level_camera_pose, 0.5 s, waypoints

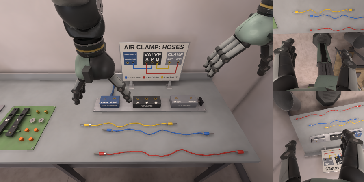R 289 236 319, -1 100 0, -100 -1 10, 126, tips 0 -75 145, 23 74 147, 0 74 147, -23 74 147. L -99 293 265, 0 100 0, 100 0 -9, 126, tips 0 76 145, 23 -74 147, 0 -74 147, -23 -74 147. Base. Camera 742, 0 72 70, 100 0 0
R572559330499600500400499510126t500500500i500500500m500500500r500500500 L475573316500600500600500491126t500500500i500500500m500500500r500500500 B500500500

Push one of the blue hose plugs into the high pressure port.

R571558329500600500400500509126 L474573315500600500600500491126 B532476553
